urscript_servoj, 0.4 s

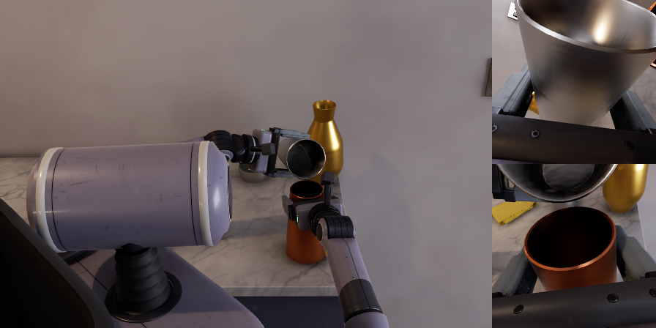R joints 65 -7 -58 61 -122 29 -9, 597 197 147, 49 83 -26, 86 -51 1, 82. L joints 84 57 -78 94 -121 30 -44, 651 264 216, 88 -35 -32, -39 -15 -91, 82. Torso joints 389. Camera -190 -508 857, 57 65 -50, 74 -67 -4
servoj([1.1265, -0.1200, -1.0146, 1.0596, -2.1243, 0.5120, -0.1627]) # right
rq_move(32) # right
servoj([1.4723, 1.0008, -1.3577, 1.6459, -2.1141, 0.5235, -0.7608]) # left
rq_move(33) # left
set_torso([0.389])

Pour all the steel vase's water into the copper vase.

servoj([1.1258, -0.1195, -1.0144, 1.0612, -2.1267, 0.5126, -0.1600]) # right
rq_move(58) # right
servoj([1.4728, 1.0007, -1.3515, 1.6751, -2.2175, 0.5452, -0.7496]) # left
rq_move(59) # left
